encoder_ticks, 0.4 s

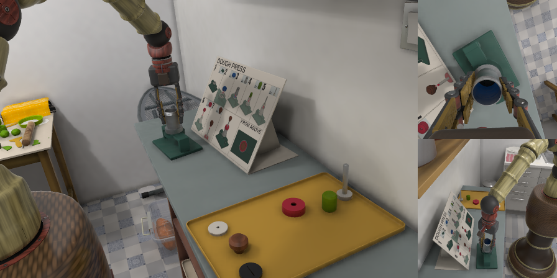R joints -49 36 22 71 0 51 157, 485 525 113, 0 -1 -100, -95 31 0, 45. Torso joints 249. Camera 260 -627 574, 26 86 -43, 94 -34 -11
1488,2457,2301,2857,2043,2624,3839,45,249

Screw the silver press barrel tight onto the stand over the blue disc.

1489,2458,2302,2857,2043,2624,3884,35,249
